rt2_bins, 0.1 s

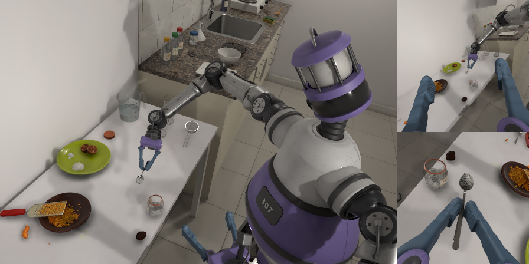R 438 -437 114, 45 67 -58, 83 -55 1, 5. L 445 92 419, -1 -100 -7, -100 1 3, 100. Camera 733 491 1067, -39 -69 -61, -91 40 12

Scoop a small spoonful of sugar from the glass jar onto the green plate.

0 134 113 126 128 128 113 255 128 128 128 128 128 128 0
